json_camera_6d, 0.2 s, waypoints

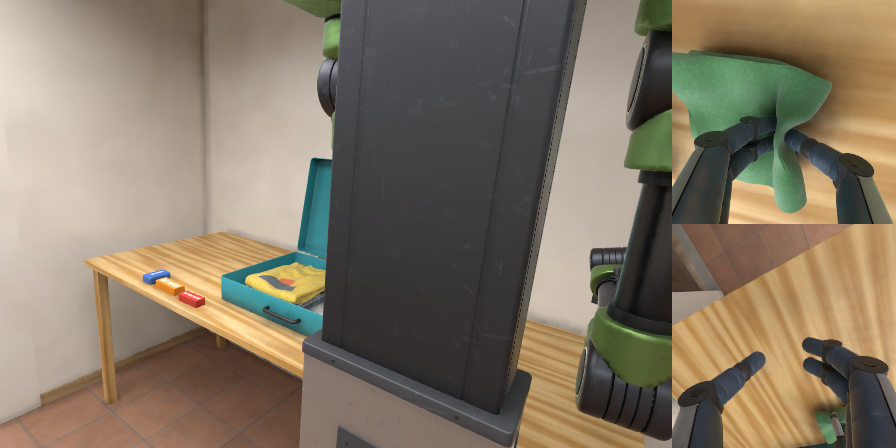R 609 285 860, -1 96 29, -82 16 -55, 38, tips 0 -28 145, 12 27 147, -12 27 147. L 298 394 1099, -16 94 29, 82 29 -50, 5, tips 0 9 140, 12 -13 144, -12 -13 144. Base. Camera 636, 6 -97 -23
{"right": {"position": [0.609, 0.285, 0.860], "rotation": [0.575, 0.244, -0.781, -0.818, 0.161, -0.552], "gripper": 0.038, "thumb": [0.000, -0.028, 0.145], "index": [0.012, 0.027, 0.147], "middle": [-0.012, 0.027, 0.147]}, "left": {"position": [0.298, 0.394, 1.099], "rotation": [0.554, -0.157, 0.817, 0.816, 0.294, -0.497], "gripper": 0.005, "thumb": [0.000, 0.009, 0.140], "index": [0.012, -0.013, 0.144], "middle": [-0.012, -0.013, 0.144]}, "base": [0.000, 0.000, 0.000]}

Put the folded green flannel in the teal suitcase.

{"right": {"position": [0.609, 0.285, 0.861], "rotation": [0.575, 0.243, -0.781, -0.818, 0.161, -0.552], "gripper": 0.038, "thumb": [0.000, -0.028, 0.145], "index": [0.012, 0.027, 0.147], "middle": [-0.012, 0.026, 0.147]}, "left": {"position": [0.295, 0.380, 1.098], "rotation": [0.554, -0.150, 0.819, 0.815, 0.295, -0.498], "gripper": 0.000, "thumb": [0.000, -0.011, 0.129], "index": [0.012, 0.005, 0.137], "middle": [-0.012, 0.005, 0.137]}, "base": [0.000, 0.000, 0.000]}
